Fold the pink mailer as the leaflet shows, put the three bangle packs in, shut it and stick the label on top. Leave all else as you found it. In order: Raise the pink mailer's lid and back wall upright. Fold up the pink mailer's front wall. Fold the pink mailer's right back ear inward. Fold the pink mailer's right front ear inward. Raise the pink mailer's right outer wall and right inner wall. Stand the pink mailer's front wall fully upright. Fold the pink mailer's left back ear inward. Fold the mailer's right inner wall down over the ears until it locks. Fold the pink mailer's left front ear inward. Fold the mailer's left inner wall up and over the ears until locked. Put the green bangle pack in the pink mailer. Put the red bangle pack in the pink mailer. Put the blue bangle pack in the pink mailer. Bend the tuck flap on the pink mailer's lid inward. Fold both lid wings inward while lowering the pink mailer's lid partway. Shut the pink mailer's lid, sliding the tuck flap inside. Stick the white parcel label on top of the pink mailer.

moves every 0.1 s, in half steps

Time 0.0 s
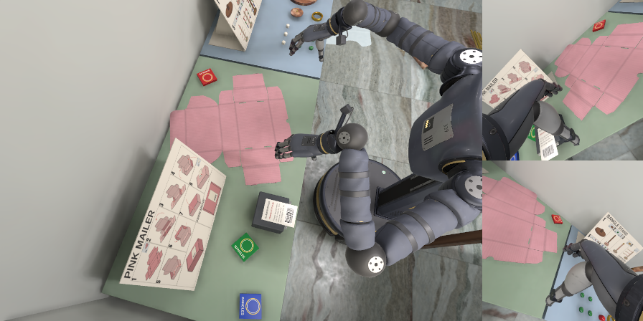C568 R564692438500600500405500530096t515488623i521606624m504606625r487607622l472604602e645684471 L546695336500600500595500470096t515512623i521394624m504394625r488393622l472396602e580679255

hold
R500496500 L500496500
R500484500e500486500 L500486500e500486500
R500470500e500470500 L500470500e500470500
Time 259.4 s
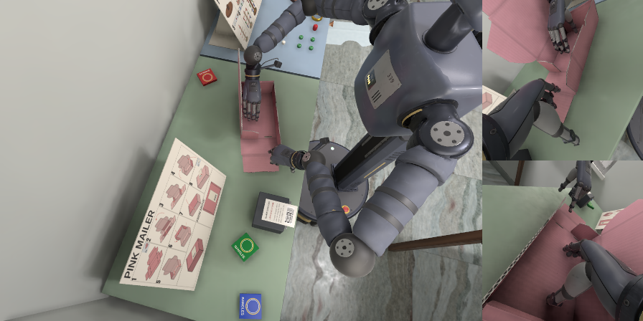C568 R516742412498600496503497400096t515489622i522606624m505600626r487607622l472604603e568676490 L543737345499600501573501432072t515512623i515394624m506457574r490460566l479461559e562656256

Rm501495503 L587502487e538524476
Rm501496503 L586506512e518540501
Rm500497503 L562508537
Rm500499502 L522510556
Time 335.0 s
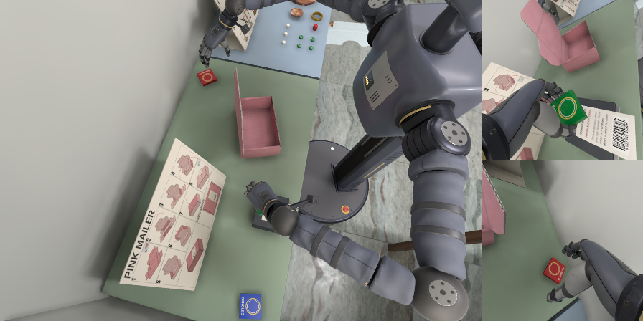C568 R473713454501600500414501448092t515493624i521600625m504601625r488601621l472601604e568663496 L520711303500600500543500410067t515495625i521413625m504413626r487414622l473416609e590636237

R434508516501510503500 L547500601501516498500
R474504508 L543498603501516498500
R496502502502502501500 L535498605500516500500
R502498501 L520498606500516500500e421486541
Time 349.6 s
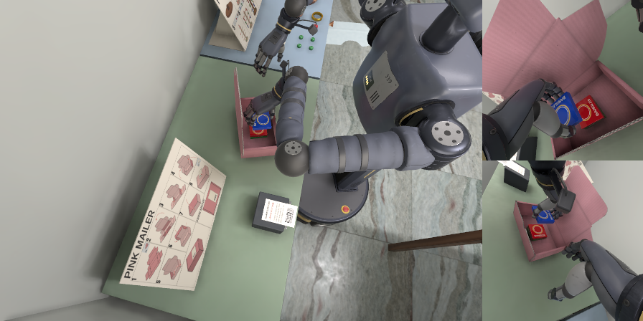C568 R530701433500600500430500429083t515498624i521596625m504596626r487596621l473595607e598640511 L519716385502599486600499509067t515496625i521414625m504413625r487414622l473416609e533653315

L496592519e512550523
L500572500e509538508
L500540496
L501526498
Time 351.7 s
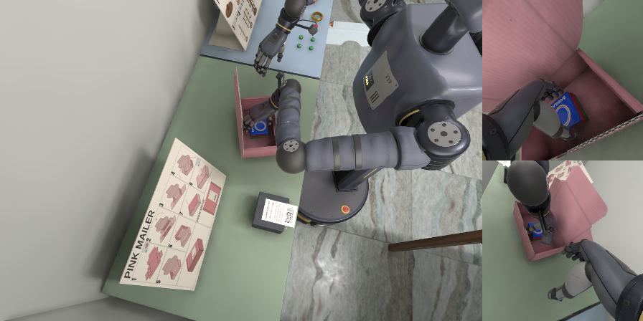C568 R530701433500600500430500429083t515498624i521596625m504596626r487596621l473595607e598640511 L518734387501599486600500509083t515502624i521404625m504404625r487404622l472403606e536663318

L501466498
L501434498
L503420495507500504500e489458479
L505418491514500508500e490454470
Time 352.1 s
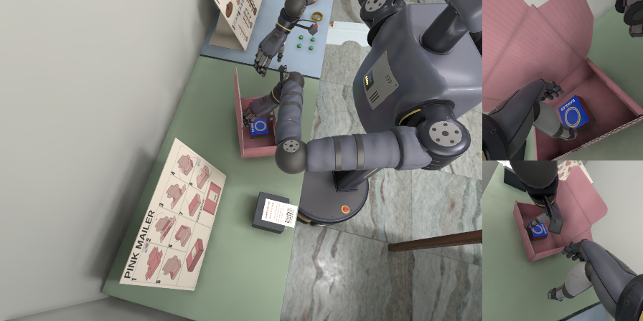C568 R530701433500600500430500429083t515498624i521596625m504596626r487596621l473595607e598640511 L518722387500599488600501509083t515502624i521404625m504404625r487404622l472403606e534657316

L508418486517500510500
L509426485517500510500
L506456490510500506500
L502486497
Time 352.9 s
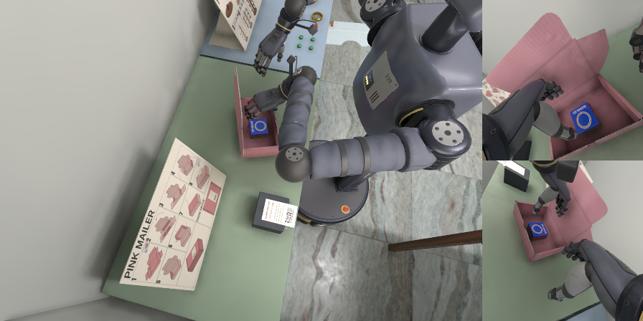C568 R530701433500600500430500429083t515498624i521596625m504596626r487596621l473595607e599640511 L520708385493600499599507509083t515502624i521404625m504404625r487404622l472403606e533651308

B477500500
R504496500500500500500 B463500500
L512494500 B452500499
B446500499
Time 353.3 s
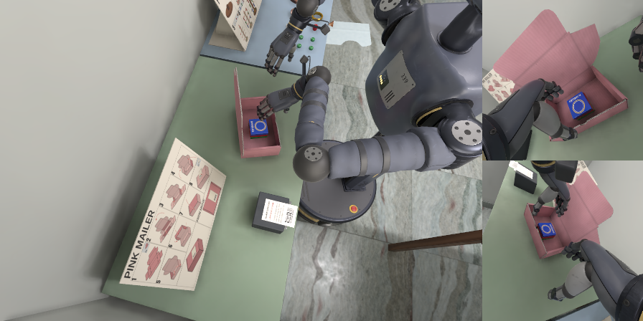C568 R545701434500600500430501429083t515498624i521596625m504596626r487596621l473595607e613641511 L534708385493600499599507510083t515502624i521404625m504404625r487404622l472403606e548651309

B446500499
R500502500 B453500499
B464500500
B478500500
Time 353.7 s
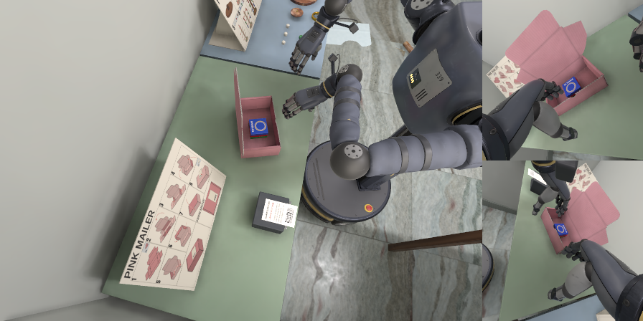C568 R565701435500600500430500429083t515498624i521596625m504596626r487596621l473595607e634640512 L554707386493600499599507509083t515502624i521404625m504404625r487404622l472403606e569651310

hold
hold
hold
R498500499
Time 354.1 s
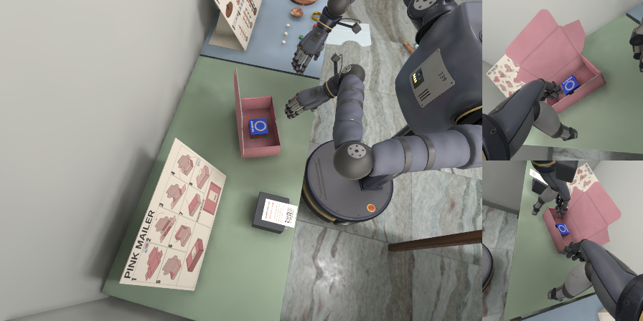C568 R567702436500600500430500429083t515498624i521596625m504596626r487596621l473595607e636640513 L557708387493600499599507509083t515502624i521404625m504404625r487404622l472403606e571651310

hold
hold
hold
hold
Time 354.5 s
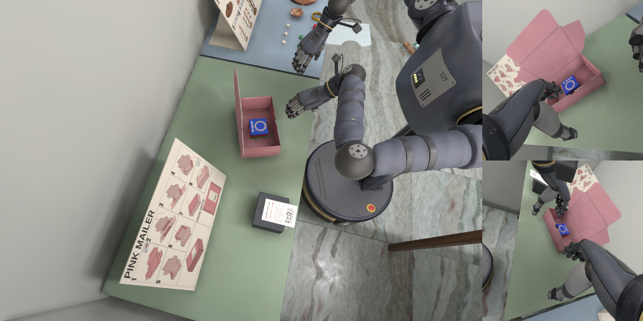C568 R568701435500600500430500429083t515498624i521596625m504596626r487596621l473595607e636640513 L557707387493600499599507509083t515502624i521404625m504404625r487404622l472403606e571651310

R479506492500484500500t500506500i500493500m500494500r500493500l500494502 L497458501501500503500t500493500i500507500m500507500r500506500l500503501
R460512485500470500500t500511500i500488500m500488500r500488500l500488502 L493418500500500504500t500488500i500513500m500512500r500511500l500507503
R453516481500464500500t500511500i500488500m500488500r500488500l500487502 L467416496499500506500t500489500i500512500m500512500r500511500l500508503e496448488
R451516480500464500500t500511500i500488500m500488500r500488500l500490500 L439432493499500506500t500489500i500512500m500512500r500511500l500514502e498452487
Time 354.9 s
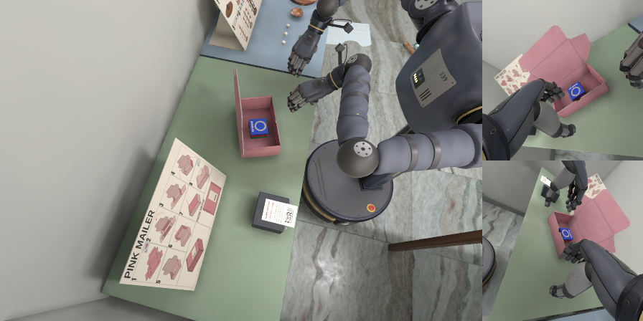C568 R561703433500600500444500417063t515507625i521585625m504585626r487585621l473583610e627649510 L554694386490599499599510509061t515492625i521416625m504415625r487414622l472409609e570644309

R451516480500464500500t500510500i500488500m500488500r500488500l500490500 L423440493500500504500t500490500i500512500m500512500r500512500l500513501e499458486
R453514481500464500500t500510500i500488500m500488500r500488500l500491500 L420446494500500504500t500490500i500512500m500512500r500512500l500511500
R453514481500464500500t500509500i500495500m500494500r500495500l500497500 L420446494500500507500t500491500i500507500m500507500r500511500l500510500
R453514481500464500500t500508500i500495500m500495500r500496500l500498500 L421448492500498507500t500491500i500505500m500505500r500506500l500503500
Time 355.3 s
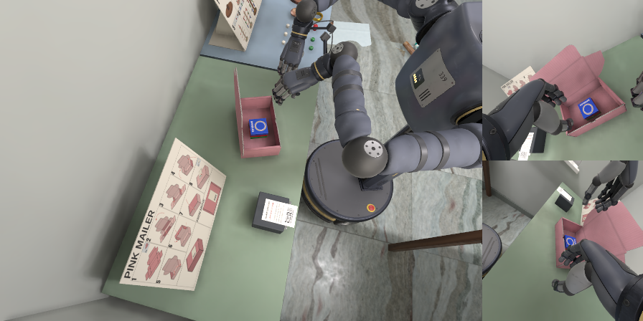C568 R550707428501600500469500405037t515519625i521572625m504572626r487572622l473573610e614660504 L537682385486599498599514509036t515480625i521429625m504429625r487428622l473425610e570636306

R453514481500464500500t501505499i500496499m500497499 L418446492t500499500m500502500r500504500l500505500
R453516481502464501500t500502500i500498500m500498500r500498500 L418448492500500504500t501491498i500508499m500505499e502472501
R453516481501464503500t501506499i500497500m500498500r500499500 L418448492500500507500t500497500i500501500m500501500e501472505
R453514481499464502500t501514497i500494499m500496499 L420452494500500507500t501488498i500505499m500503499e501478510
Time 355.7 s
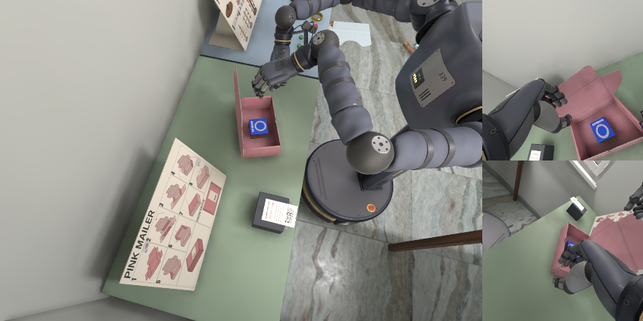C568 R540710424500600500496500400029t515525624i521568625m504569625r487570622l473572610e601667494 L518670383483598498598518510023t516472624i521435625m504433625r487432622l472430610e571630307

R453514481500464500500t500499500i500501500m500501500 L420472494499500506500t499502500i500497500m500499500e500490516
R453514481500466500500t499495501m500502500 L424502491500500504500e498506515
R453514481500476500500i500504501 L448546494t499505501i500497501m500499501e497526510
R453514481502488501500 L476576497e496540507
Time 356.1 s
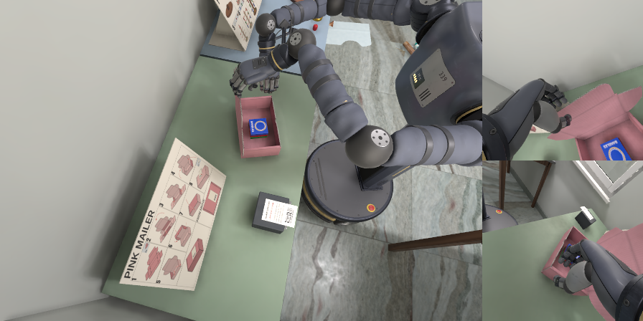C568 R531713420501600500519500402028t515526624i521569625m504569625r487570622l473572610e589670481 L503668381480598498597520510025t515473624i521433625m504432625r487432622l472430610e570631310

R455516482502494501500 L496558500
R457518483 L502520501
R464526485e476496462
R472538488
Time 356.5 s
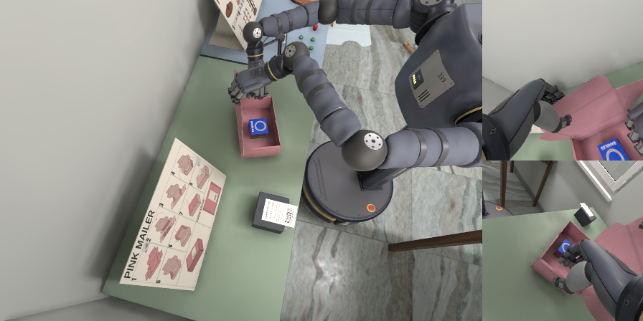C568 R520718416501600500523500403029t515525624i521569626m504569625r487570622l473572610e581671471 L502678381480598498597521510026t515474624i521433626m504432626r487432622l472430610e570635310

R483548494
R494554499
R500552500
R503548499
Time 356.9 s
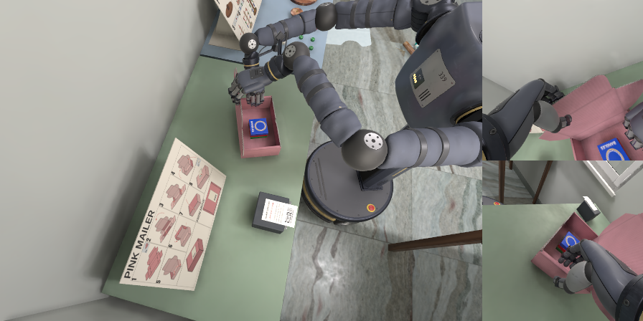C568 R518730415501600500523500403029t515525624i521569626m504569625r487570622l473572610e580674467 L502678381480598498597521510026t515474624i521433626m504432626r487432622l472430610e570635310

R500528500
R500510500
hold
Rt500505500i500495500m500496500r500496500l500496500
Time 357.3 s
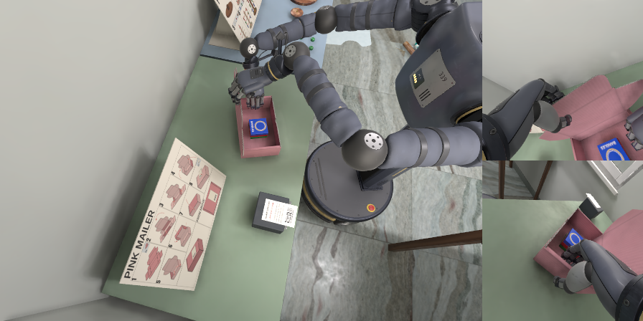C568 R518733415500600500523500403029t515525624i521569626m504569625r487570622l473572610e581676465 L502678381480598498597521510026t515474624i521433626m504432626r487432622l472430610e570635310

Ri500494500m500495500r500495500
Rt500505500i500494500m500495500r500495500l500496500
Rt500504500i500494500m500495500r500495500l500494500
Rt500504500i500494500m500495500r500495500
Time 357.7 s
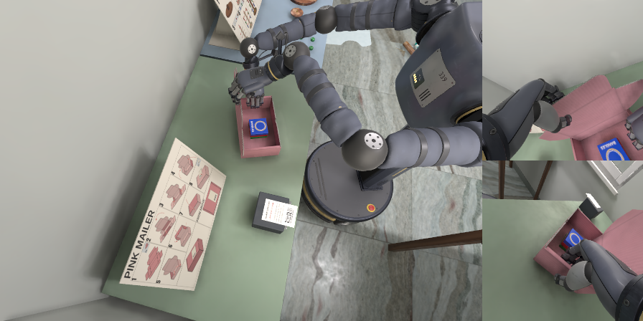C568 R518733415500600500523500403017t515531624i521562626m504563625r487564622l473566610e581676466 L502678381480598498597521510026t515474624i521433626m504432626r487432622l472430610e570635310

Rt500504500i500494500m500495500r500495500l500494499
Rt500504500i500499499m500495500r500495500l500494499
Rt500504500m500495500r500495500l500494500
Rm500495500r500495500
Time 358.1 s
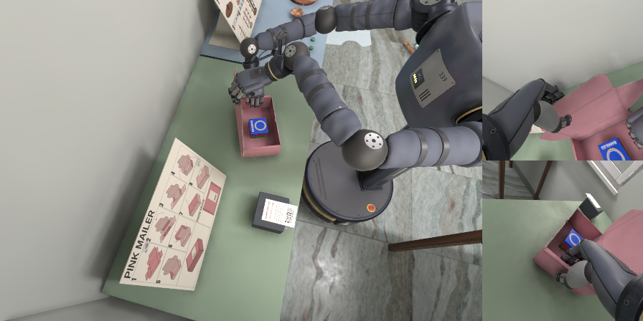C568 R518733415500600500523500403008t515535625i521559625m504557626r487557622l472558609e581676466 L502678381480598498597521510026t515474624i521433626m504432626r487432622l472430610e570635310

Rt500501500i500499500m500499500r500495500l500496500
Rt501510497i500494499m501498498r500497500
Rt502520493i500490497m501495497r501497499
Rt503526489i499488495m501493496r501496498 Lt500496500i500505500m500505500r500505500l500505500
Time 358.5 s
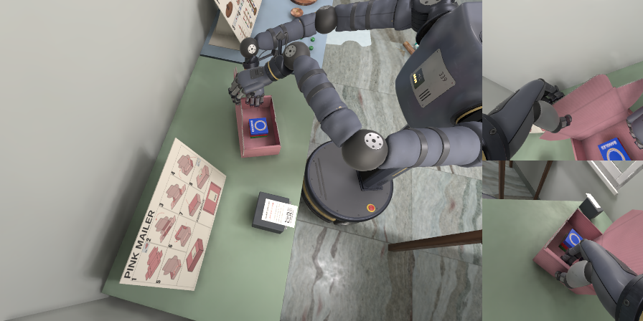C568 R518733415500600500523500403005t515537624i521558625m504556625r487554622l472555609e581676466 L502678381480598498597521510026t515474624i521433626m504432626r487432622l472430610e570635310

Rt503524489m500493497 Lt500495500i500506500m500506500r500506500
Rt502524489i499487495m500492496l500499500 Lt500495500i500506500m500506500r500506500l500506499
Rm500492497 Lt500496500i500506500m500506500r500506500l500506499
Rt502524490 Lt500496500i500506500m500506500r500506500l500506500
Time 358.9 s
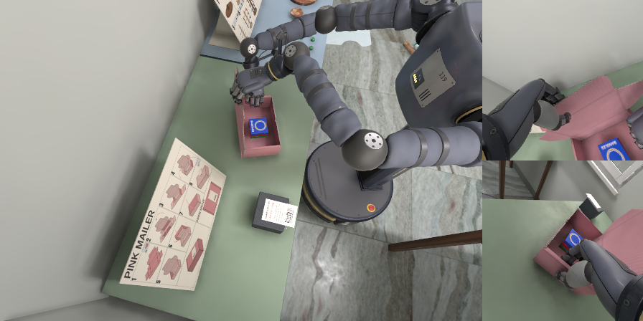C568 R518733415500600500523500403004t515538624i520557625m504556625r488554622l472554609e581676466 L502678381480598498597521510013t515468624i521440626m504440626r487439622l472437609e570635310

Lt500496500i500507499m500506499r500506499
Lt500496500i500507499m500506499r500506499l500505500
Lt500496500i500506500m500506500r500506500l500506500
Lt500496500
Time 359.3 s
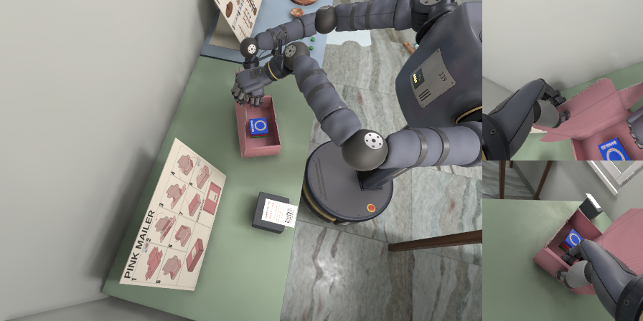C568 R518733415500600500523500403004t515537624i520557625m504556625r488554622l472554609e581676466 L502678381480598498597521510001t515464625i521447626m504447625r487447622l472444609e570635310

Lt500496499i500502499m500501500r500506500l500506500
Lt501486495i499506497m501502498r501503499
Lt503477490i499510495m501504497r501504498
Lt503473488i499510495m500505497r501504498l501502499
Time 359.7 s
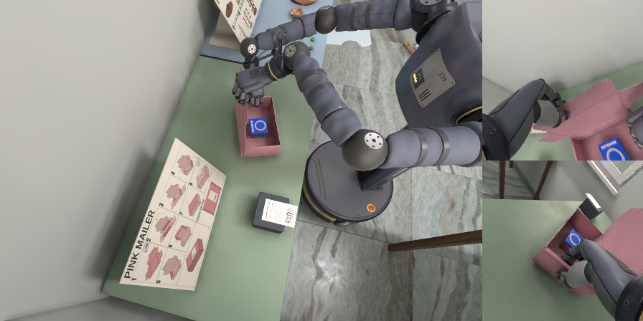C568 R518733415500600500523500403004t515537624i520557625m504556625r488554622l472554609e581676466 L502678381480598498597520510000t515463625i521451625m504449625r487450622l472449610e570635310

Li499509495r501503499
Li499509495m500503498
Lt503475489i500509495
Li500509495r500503498
L501500498501500503500
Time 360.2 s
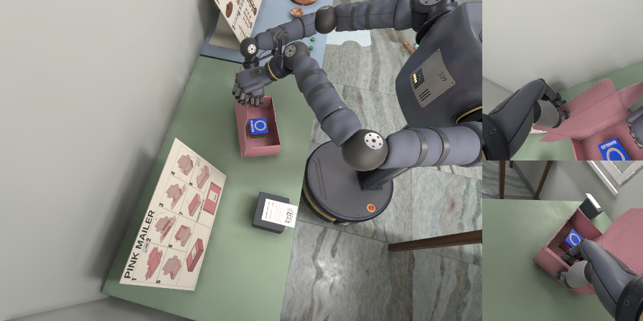C568 R518733415500600500523500403004t515537624i520557625m504556625r488554622l472554609e581676465 L502678381480598498597520510000t515463624i521451625m504450624r488450622l472449609e570635310

L507502500498500515500
L513504501497498528500
L518504501496498533500
L518506501496500533500
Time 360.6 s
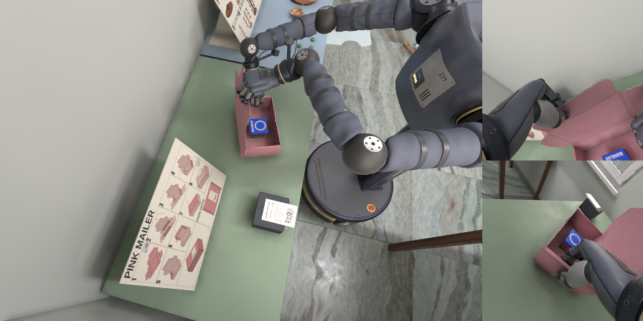C568 R518733415500600500523500403004t515537624i520557625m504556625r488554622l472554609e581676465 L504678381461592496591539509000t515463624i521451625m504450624r487450622l472449609e570636308

L518508501498500534500
L516510500498500534500
L516512500497498536500
L513516501495498535500e499516513
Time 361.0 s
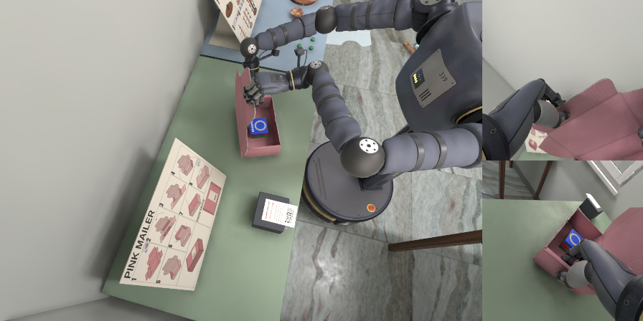C568 R518733415500600500523500403004t515537624i520557625m504556625r488554622l472554609e581676465 L507679382442581494581559508000t515464624i521451625m504450624r487450621l472448609e570639308

L503520499496500533500i499509495m500502499l502502499e499516518
L488526497498500534500
R500500500 L474538496498498534500
L464548497496498530500
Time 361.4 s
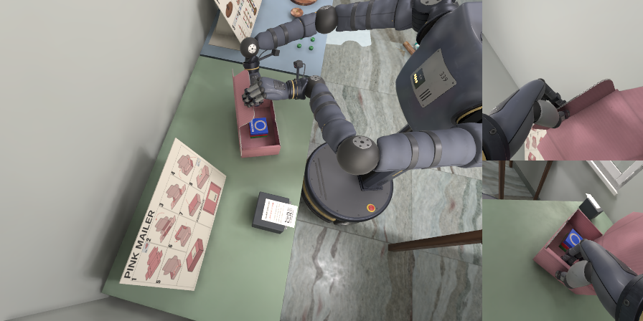C568 R518733415500600500523500403004t515537624i520557625m504556625r488554622l472554609e581675465 L504682381421561492561579507000t515462624i521450625m504449624r487449622l473449609e570644311

L460558497497500524500i499509495l500501500
L460562497499500518500i499510495e505542526
L464566497498500511500i499511494e507542527
L472568497498500503500e508542521
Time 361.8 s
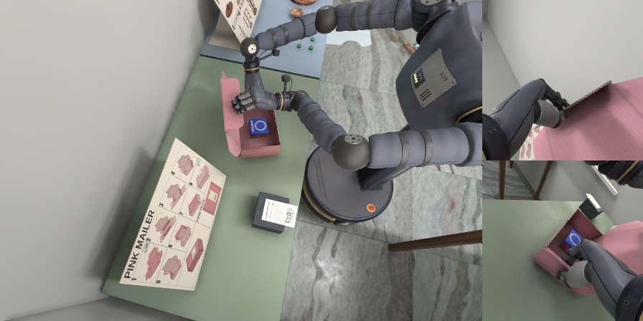C568 R518733415500600500523500403004t515538624i520557625m504556625r488554622l472554609e581675465 L495692380413549491548587505001t515461623i522445627m504444626r487446623l472450609e571652317

L485554498m501508497e506530513
L496534500
hold
hold
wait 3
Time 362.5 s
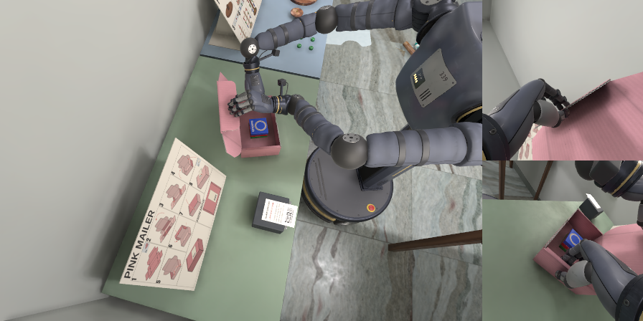C568 R518733415500600500523500403004t515538624i520558625m504556625r488554622l472554609e581676465 L494694380412547490547588504002t516460623i523443627m504442627r487445623l472450609e571656319

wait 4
Rt502523490r500495498 L506520501
L518506501505502480500
L531488503505500468500
L537480504505500465500
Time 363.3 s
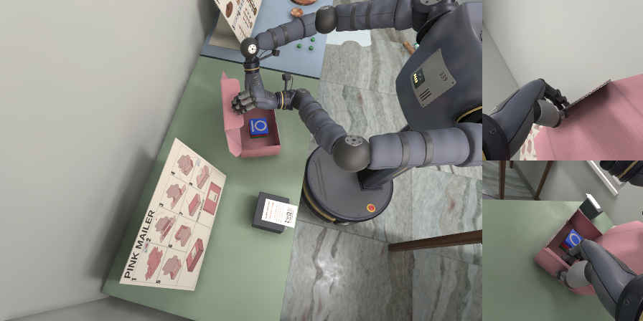C568 R518733415500600500523500403004t515538624i520557625m504556625r487553622l472554609e581676465 L498690381418556491556583506001t516460623i523444627m504443627r487445623l472450609e571652316

L536478503505502465500e495460474
L528476503506502464500
L524474503505500465500t501484493i498513495m500508497r501505498
L515486502502500478500t500494498i499504499m500502499r500501500
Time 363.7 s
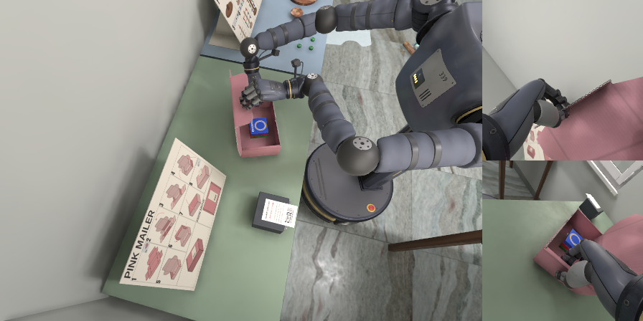C568 R518733415500600500523500403004t515538624i520557625m504556625r487553622l472554609e581675466 L505684381432573493572569507000t516460623i523445626m504445626r487446623l472450609e570644311

Lt500501500i500498500m500498500r500498500l500499500
L500502500t500502500i500497500m500496500r500497500l500497500
Lt500503500i500496500m500495500r500496500l500496500
Lt500504500i500496500m500495500r500495500l500495500
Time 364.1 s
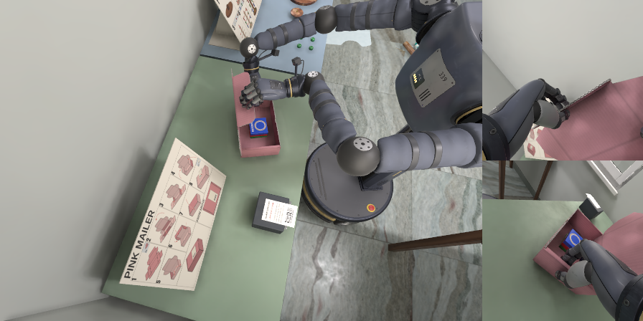C568 R518733415500600500523500403004t515538624i520557625m504556625r487553622l472554609e581675466 L505685381433574493574567507007t516463623i522441626m504440626r487442623l472447609e570643310

Lt500511501i500489500m500491500r501492499l500486500
Lt500509501i499491499r501492499
Rt501523491m500492496 Li499495499m500496499r500493499
Lt499503500l500494500
